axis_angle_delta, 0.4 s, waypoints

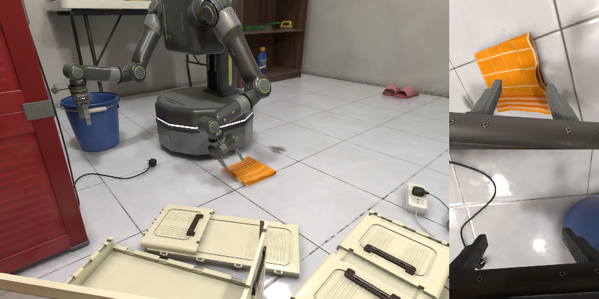R 581 -95 230, 0 0 -100, 0 -100 0, 110. L 156 436 87, -49 11 -86, 77 -40 -49, 64. Camera 820 1244 634, -55 -72 -42, -79 61 -1

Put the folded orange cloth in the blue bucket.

right position: 0.0 0.0 0.0
left position: -3.5 1.2 0.5; rotation: -0.32 -0.33 -0.89 34.9; gripper: 7.2
